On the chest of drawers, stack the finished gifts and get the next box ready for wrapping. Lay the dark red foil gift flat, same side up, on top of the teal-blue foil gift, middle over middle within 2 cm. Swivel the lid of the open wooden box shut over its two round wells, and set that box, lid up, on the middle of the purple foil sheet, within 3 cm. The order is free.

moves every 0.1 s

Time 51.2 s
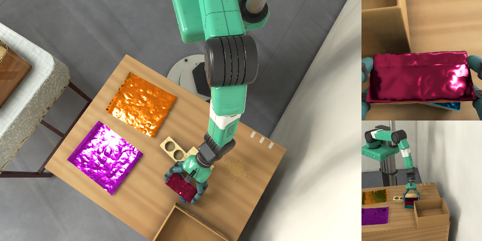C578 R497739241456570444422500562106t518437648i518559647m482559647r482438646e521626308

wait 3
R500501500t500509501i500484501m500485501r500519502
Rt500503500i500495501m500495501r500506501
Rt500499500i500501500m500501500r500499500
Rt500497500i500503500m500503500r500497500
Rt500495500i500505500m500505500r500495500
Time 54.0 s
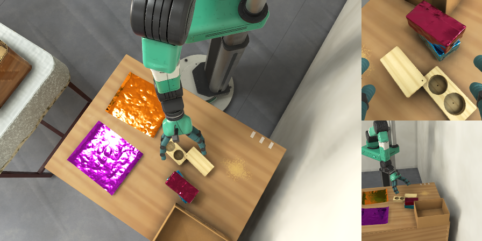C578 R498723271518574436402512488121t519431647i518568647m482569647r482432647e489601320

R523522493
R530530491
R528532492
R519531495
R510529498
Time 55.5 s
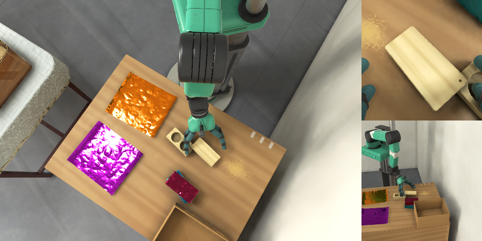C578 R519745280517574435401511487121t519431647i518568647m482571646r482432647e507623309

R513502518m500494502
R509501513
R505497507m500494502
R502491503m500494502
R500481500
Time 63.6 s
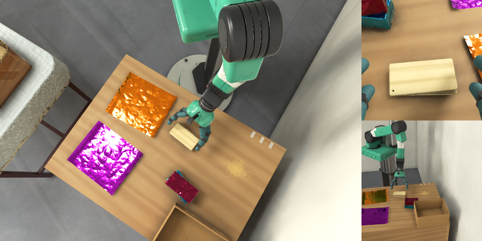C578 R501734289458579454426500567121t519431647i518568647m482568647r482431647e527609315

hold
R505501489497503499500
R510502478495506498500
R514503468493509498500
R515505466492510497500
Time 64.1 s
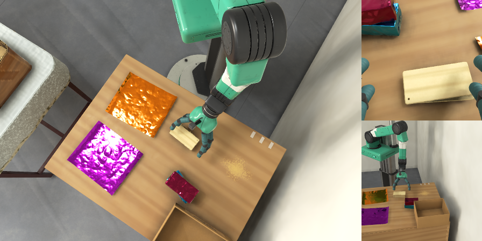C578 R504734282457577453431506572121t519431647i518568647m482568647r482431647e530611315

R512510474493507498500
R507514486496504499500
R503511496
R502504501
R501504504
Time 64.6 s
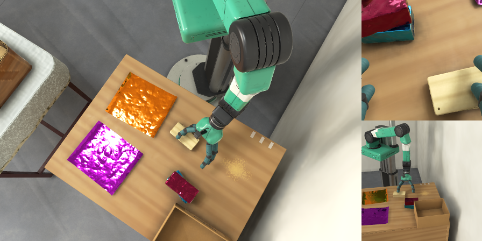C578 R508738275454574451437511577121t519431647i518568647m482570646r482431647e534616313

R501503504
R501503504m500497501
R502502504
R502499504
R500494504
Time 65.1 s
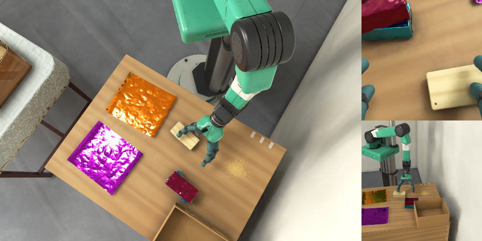C578 R508738276454575452436510576121t519431647i518568647m482568647r482431647e535616314

R496488507500498499500
R491484514503496500500m500501500
R486489522506494502500
R483497526508493503500
R485502524507493502500
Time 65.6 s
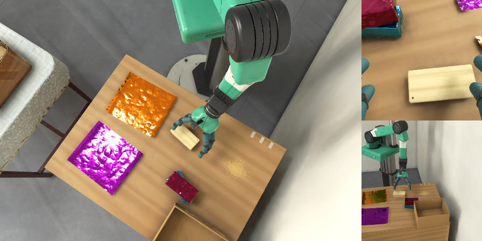C578 R504733283456576453431506573121t519431647i518568647m482569647r482431647e530609315

R489502518505494501500
R494501510503497501500
hold
hold
hold
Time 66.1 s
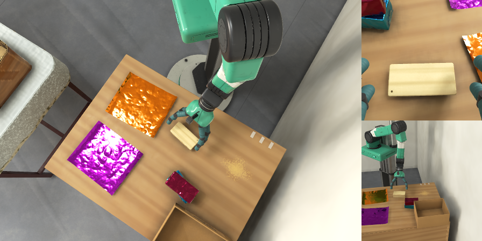C578 R500733289458579455427500568121t519431647i518568647m482569647r482431647e527609315

R499517499
R498534497
R497538497
R499530499
R500517501
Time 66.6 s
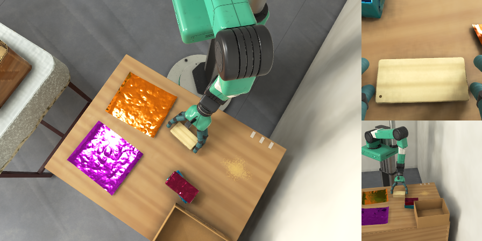C578 R499746288458579455427500568121t519431647i518568647m482569647r482431647e527622310

hold
hold
hold
Rt500506500i500495500m500495500r500505500
Rt500512500i500489500m500489500r500511500
Ri500489500m500489500r500511500
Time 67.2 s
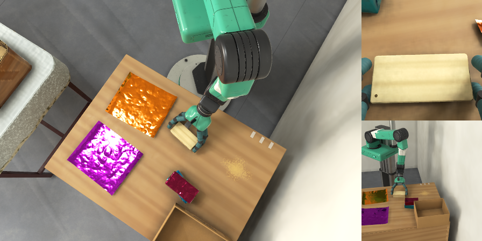C578 R499748288458579455427500568111t519437647i518564647m482564647r482435647e527624310

Rt500501500i500499500m500499500r500502500
Rt500502501i500494502m500494502r500506502
Rt500508502i500484503m500484503r500514503
R499498500t500513502i500479502m500478502r500521502
R497488499m500480502
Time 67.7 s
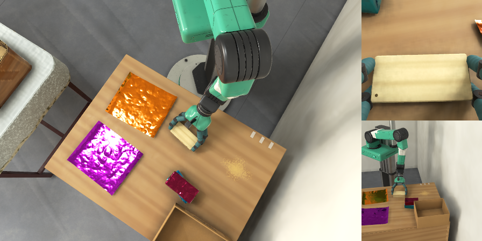C578 R499748289458579455427500568103t519440647i518559648m482559648r482440648e527623310

R491477497500499500500m500482502r500520502
R477476494500498500500
R461483490500498500500
R451492488500498500500
R449496487500497500500
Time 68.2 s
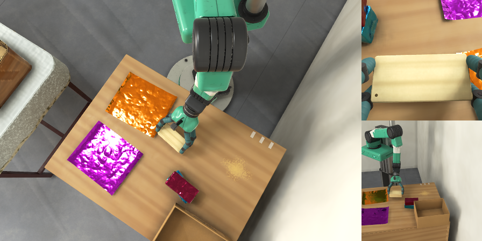C578 R486739285459579454425500566103t519440648i518559648m482559648r482440648e511614311

R449498488500497500500
R449498487499497500500
R448498487
R449498487500498500500
R449498488500497500500
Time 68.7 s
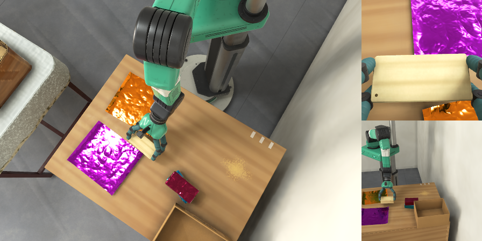C578 R460738278461579452422500563103t519440648i518559648m482559648r482440648e486614315

R449498488500497500500
R450498488500497500500
R452498488500497500500
R460499490
R471499493500499500500
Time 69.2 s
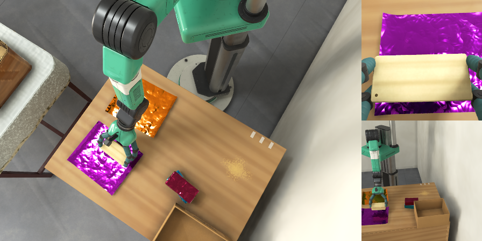C578 R435737271464579450419500559103t519440648i518559648m482559648r482440648e468616322

R485499496
hold
R499499500
hold
hold
R491507498
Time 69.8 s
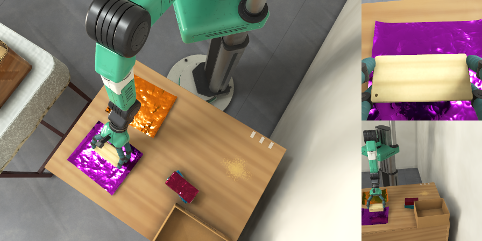C578 R431737270464579450419500558103t519440648i518559648m482559648r482440648e466616323

R482514495
R479520495
R484521496
R491519498
R496515499
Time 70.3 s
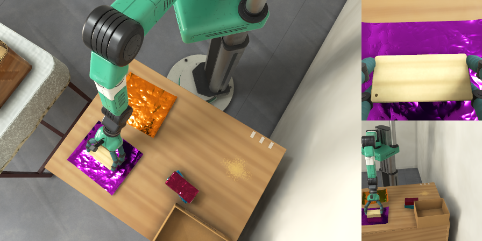C578 R423747268464579450419500558103t519440648i518559648m482559648r482440648e460626322

R499508500
R500503500
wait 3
R500501500t500506501i500491501m500491501r500510501
Rt500499500i500500501m500500501r500500501
Rt500498500i500502500m500502500r500498500
Rt500496500i500504500m500504500r500496500
Rt500489500i500511500m500511500r500489500
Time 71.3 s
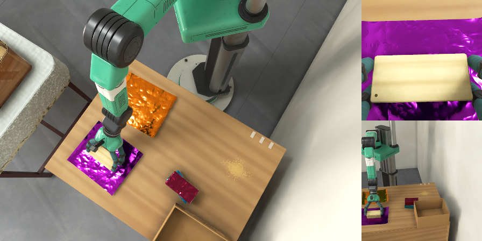C578 R423748268464579450419500558110t519436648i518562648m482562648r482437648e460628322

R500499500i500513499m500514499r500487499
R500488500t500492499i500509499m500514497r500488498
R501475501t500497499m500505498r500497499
R504462506i500501499m500500499
R508457511r500502500
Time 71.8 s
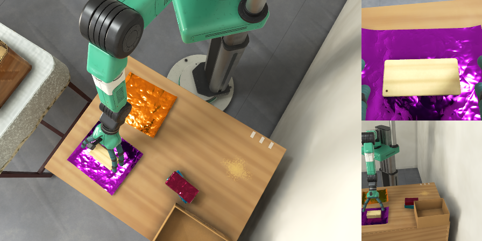C578 R424737270464579450419500558126t519426647i518573647m482574646r482425647e461620324

R511455515
R513460517
R512467516
R509477512
R505487506
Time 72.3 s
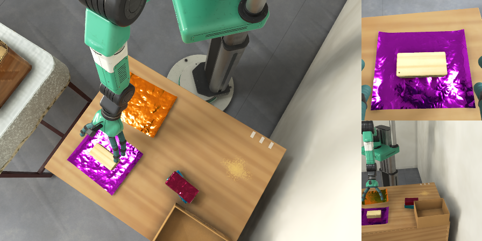C578 R429721277464579450419500558126t519426647i518574646m482574646r482426646e466601331

hold
hold
hold
hold
hold
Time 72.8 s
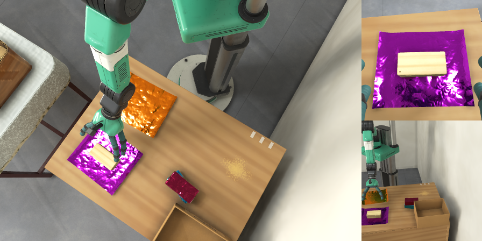C578 R430719277464579450419500558126t519426647i518574646m482574646r482426646e466599331

hold
hold
hold
hold
hold
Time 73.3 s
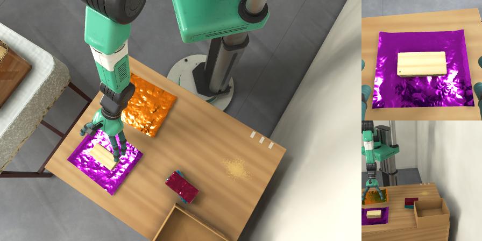C578 R430719277464579450419500558126t519426647i518574646m482574646r482426646e466599331

done
